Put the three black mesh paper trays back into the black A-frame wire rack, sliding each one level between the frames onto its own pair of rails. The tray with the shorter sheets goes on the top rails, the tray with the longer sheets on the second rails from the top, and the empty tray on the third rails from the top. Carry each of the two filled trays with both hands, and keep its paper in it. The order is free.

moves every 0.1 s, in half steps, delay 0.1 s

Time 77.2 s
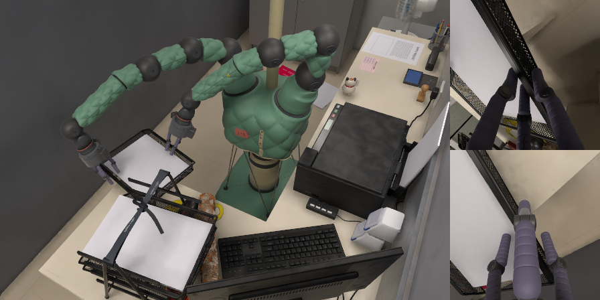C548 R382789476535593485433513427054e424713543 L437792511459588477561545565022e536693531

R495434538496500508500
R509442555492502513500
R519452567490502517500
R531464576488502518500
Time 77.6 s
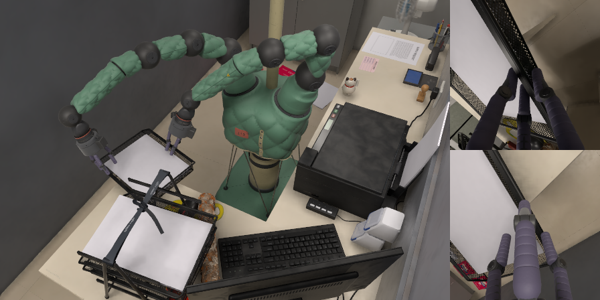C548 R381779482530594483432508427054e424703549 L437792511459588477561545565022e536693531

R541472584488502521500
R548478591485502525500e546384602
R554482596485502527500 Le492496496
R559486607483502529500
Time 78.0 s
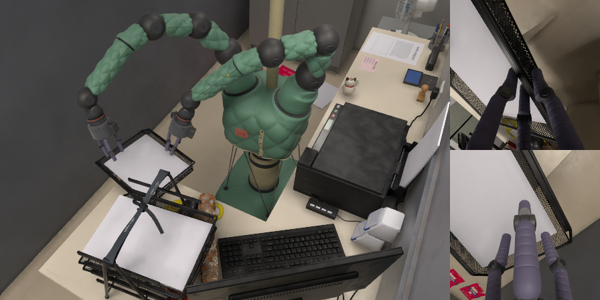C548 R386776495518595475431494428054e430683564 L437792511459588477561545565022e536693531

R567488614483502531500
R575494623481502532500
R581498628481502535500
R582504626479502534500
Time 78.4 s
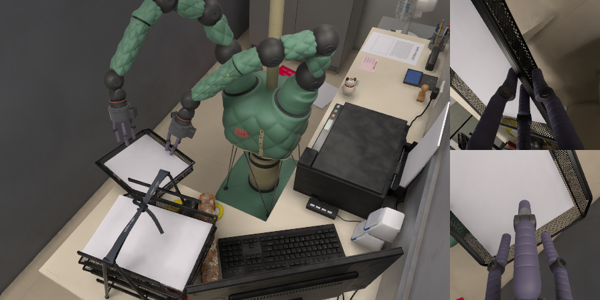C548 R396774513501594465433475430054e442667583 L437792511459588477561545565022e536692531

R578510616483502531500
R571516602485502527500
R559526586487502524500
R547536567489502520500
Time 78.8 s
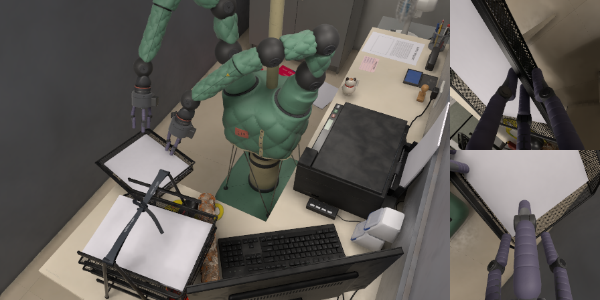C548 R408776531485588455438457435054e458659599 L437792511459588477561545565022e536692531

R531548544e564552519
R516552520497500509500e540560502
R506552501e515560490
R500548490e503552486
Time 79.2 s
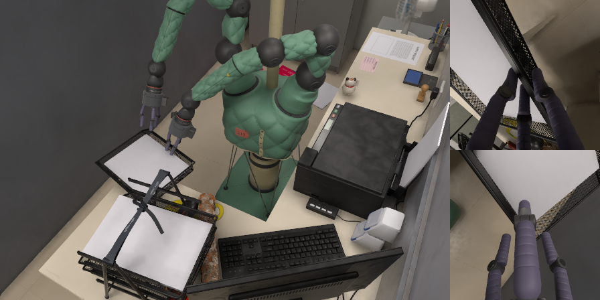C548 R413784538478585452441449437054e470665604 L437792511459588477561545565022e536692531

R496538488500500500500e494544485
R496528488e494534487
R498518489e495528489
R500512493
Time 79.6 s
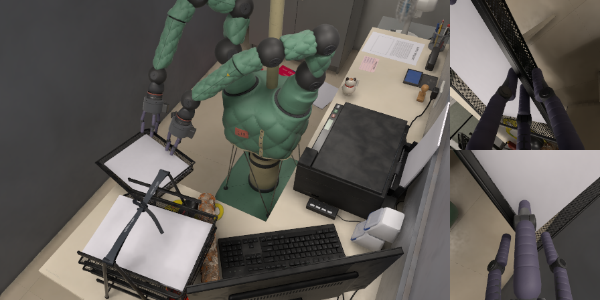C548 R412791536478585452441449437054e470672602 L437792511459588477561545565022e536692531

hold
R502500499500500500460
R502496499500500500460
R503496501500500500460
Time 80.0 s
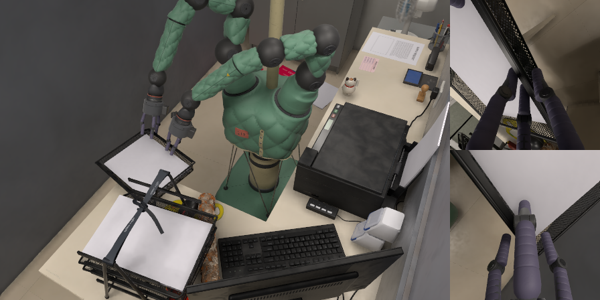C548 R412792535478585452441449437054e470675601 L437792511459588477561545565022e536692531

R503496501500500500460
R503496501500500500461
R501498502
hold
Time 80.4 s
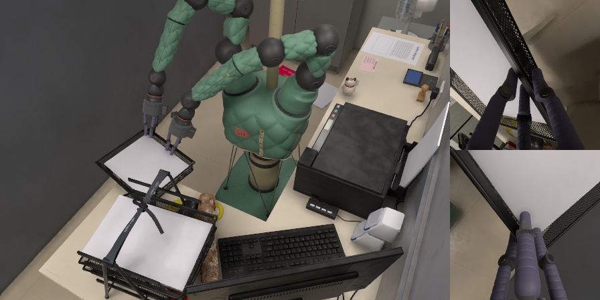C548 R412792535479585452441450437022e470674601 L437792511459588477561545565022e536692531

R501498502499500503500
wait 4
L502496499502500499532
hold
hold
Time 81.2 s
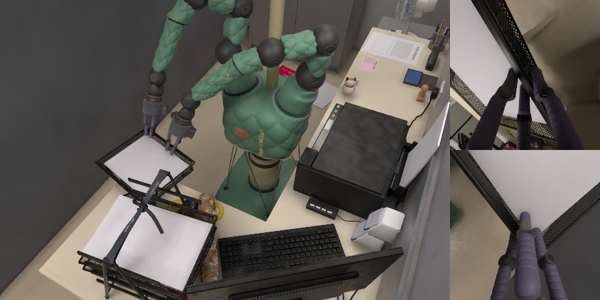C548 R412792535479585452441450437022e469674601 L437792511459588477561545565022e536692531

hold
hold
hold
hold
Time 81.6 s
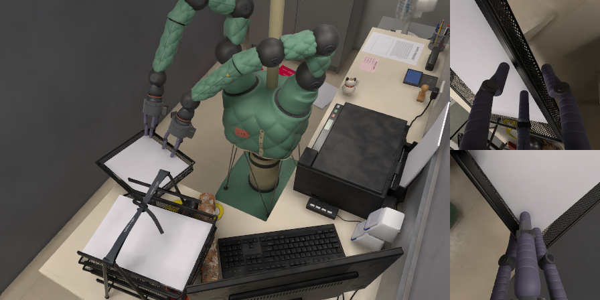C548 R412792535479585452441450437022e470675601 L437792511460589478561544565055e535692530

L504498502
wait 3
L503496501501502504500
L501494502501504509500
L501492502503508515500e515490490
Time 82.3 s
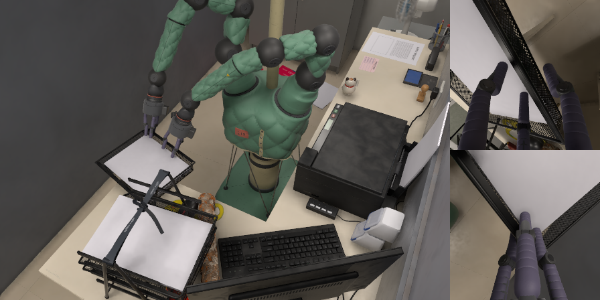C548 R412792535479585452441450437022e470675601 L437792511459589478561544565054e536692530

L501492502502510520500e518486487
L499492503504514527500e527492486
L501494504504514531500
L502496506506514530500
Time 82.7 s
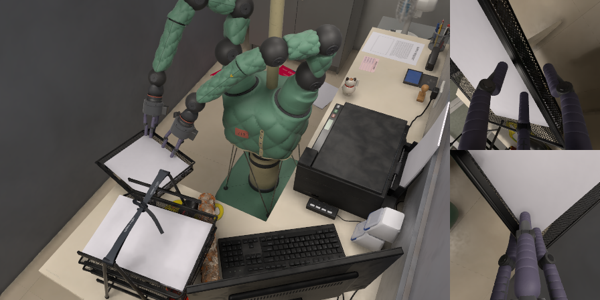C548 R412792535479585452441450437022e470675601 L436792511450585481560550563054e539690529

L502498506505512525500
L501496504504510519500
L499498503502508513500
L501498502
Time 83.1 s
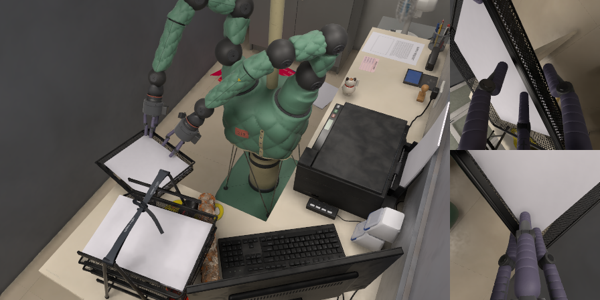C548 R412792535479585452441450437022e469675601 L436792512437577488557556560054e544693528

L503498501501502504500
L503496501
hold
hold
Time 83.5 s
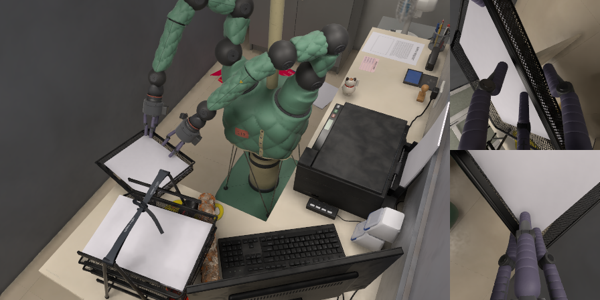C548 R412792535479585452441450437022e469675601 L436792512434574489556558559054e545693528

L503498501500500500460
L503498501500500500460
L503498501500500500460
hold
L503496501500500500460
L503496501500500500461
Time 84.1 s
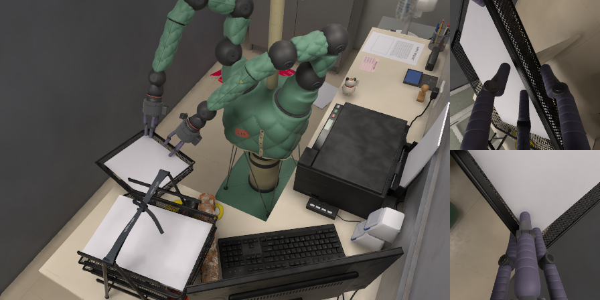C548 R412792535479585452441450437022e469675601 L436792512434574489556558559039e545694528

hold
hold
hold
hold
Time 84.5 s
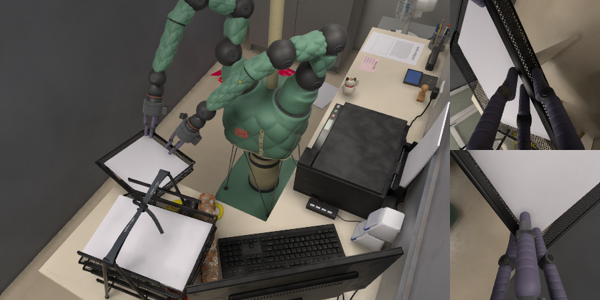C548 R412793535479585452441449437022e470675601 L436792512435575490557557560022e544692527

R501492502 L503494501
R501490502 L502492499
R501486502499500503500 L500488500496500505500
R499480503498500504500 L500482500493500505500
R498472504 L497474502
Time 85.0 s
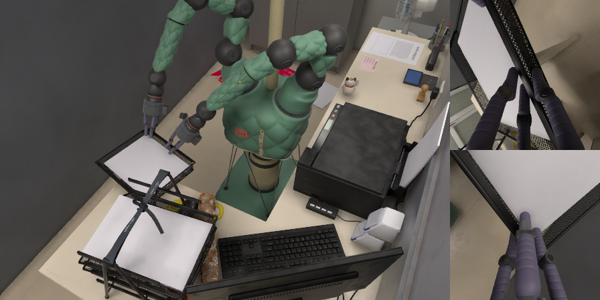C548 R412792535479585452441450437022e470675601 L436792512435575491556556560022e544692527

R493462507495500503500 L493462505492500506500
R490456510 L489454505
R486454512495500503500 L485452510492502506500
R486458512 L484456509e502492511
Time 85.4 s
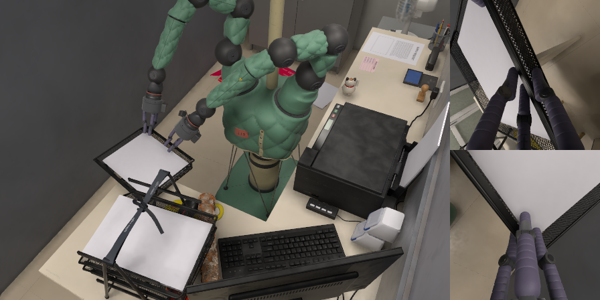C548 R411789536478585452442449437021e471673602 L435788513434575490555557560022e545690528

R488466511 L487464509e501492509
R491474508 L492472506
L495478503
R499486503497500502500
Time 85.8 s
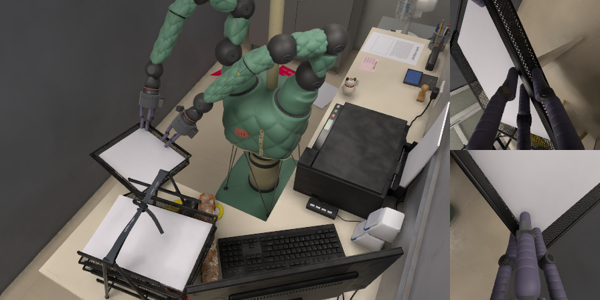C548 R409784537477584451442448437021e473670604 L433784515434574490555558560022e544687528

hold
hold
hold
hold
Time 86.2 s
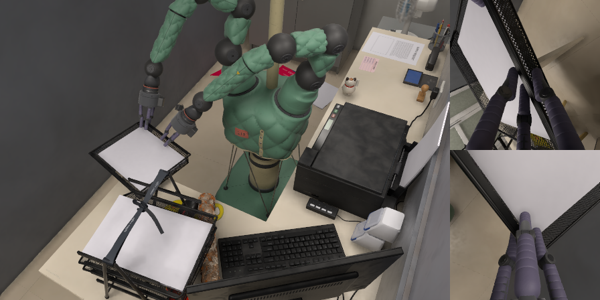C548 R408783538477584451442447438021e473670604 L432783515433574490555558560022e544687529

R502488499 L502486499
R502476499e503488501 L502474499e510498508
R502460499e503472501 L502458499e510482508
R503442501e503456501 L502440499e510464508
R503430501e507444503 L502428499e509450506
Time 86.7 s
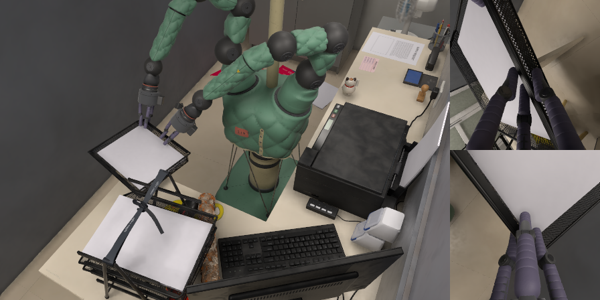C548 R408780538477584451442447438021e473668604 L432780515433574489555558560022e544685529

R503426501e506442501 L502424499e509446506
R503424501e507440503 L503422498493500505500e509444506
R503430501e504444502 L503428498492500506500e510448508
R503436501e503448501 L503434498e510456508
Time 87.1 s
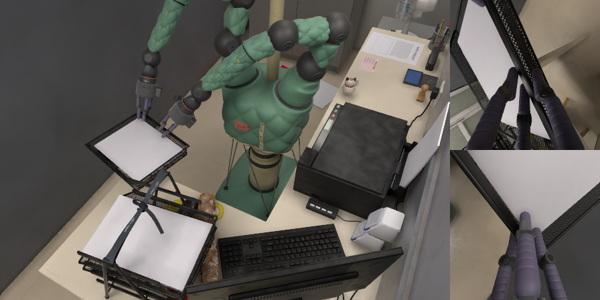C548 R408769538477584451442447438021e474658604 L432769515433574489555559560022e544675529

R503440501e502450499 L503436498e510460508
R503438501e502448499 L503434498e510460508
R503438501e500448500 L502436499e510460508
R503444501e500452500 L502440499e510466508
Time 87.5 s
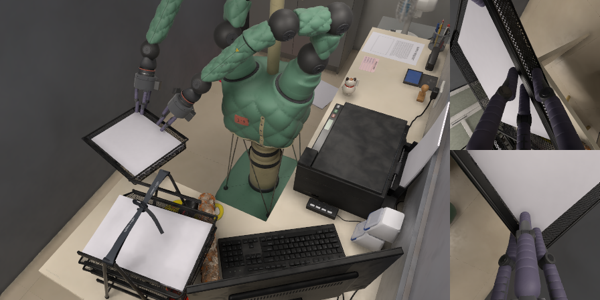C548 R408760538476584450442447438021e474649605 L432760515433573489555559559022e544665528

R503448501e499456498 L503446501e510470508
R503446501e502456499 L502444499492502503500e511468509
R503444501e501454497 L502442499e510466508
R503450501e498456497 L502448499e508472509
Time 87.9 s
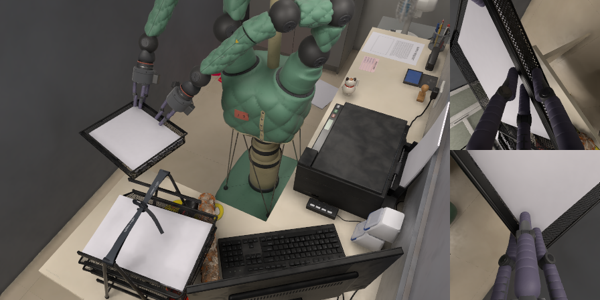C548 R408752538476584451442447438021e474641605 L432752515433573488555559559022e544657528

R503466501e497468495 L504462499e508486509
Le510502510
Le510514510
hold
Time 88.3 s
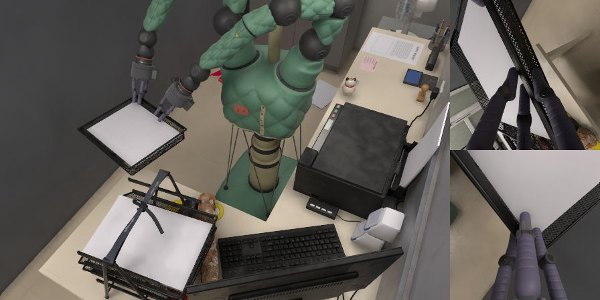C548 R408748538477584450442447438021e473636604 L432748515433574488555559559022e544652529

hold
L502488499
hold
hold
R496490498499500498500 L498486497
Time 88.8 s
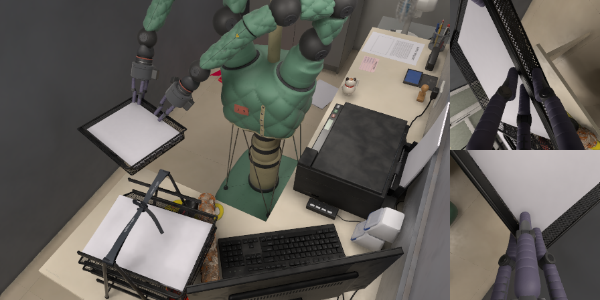C548 R408748538476584450442447438021e474635604 L432748515433573488555559559022e544652529

R488486494501500497500 L490482492494502502500e485496496
R473480485499500496500 L471474483494502499500e468488488
R456474475499500496500 L456470472e456488482
R437468458499500496500 L438462456494502499500e443486474
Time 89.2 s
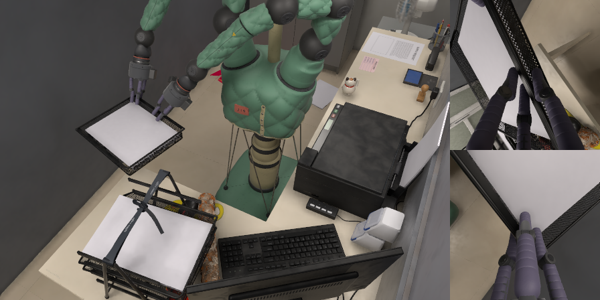C548 R405747536478584451441448438021e471635603 L430746514434575489556558559022e542650528

R423460441 L422456440e433490466
R413454424 L413450424e427492458
R408450413498498501500 L410448412493500505500e425502455
R410448402497496502500 L411446403492498506500e436516459
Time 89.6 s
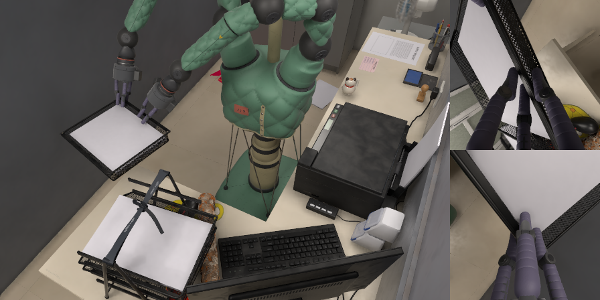C548 R393742527480585452440450437021e461634599 L417741504436576489557556560022e530646521

R413448395497494502500 L416446400492496506500e441528463
R417452390496490501500 L423448395491492504500
R422456384496488501500 L431452392491490504500
R430462378496486501500 L438460390491488504500
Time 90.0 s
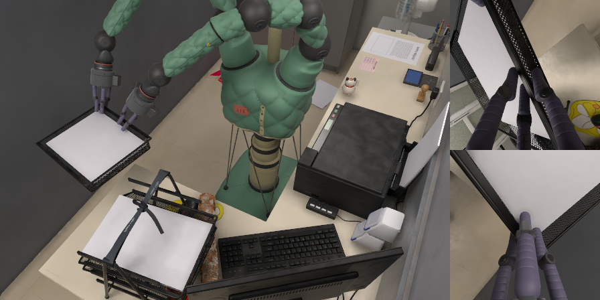C548 R378735510482585451443451435021e449637590 L403734489437576486555556562022e520648515

R437468373495486503500 L446466384492488506500
R445474368495486503500 L454472381492488506500
R451480366495486503500 L459478378492488506500
R456486370494488502500 L464484381492488506500
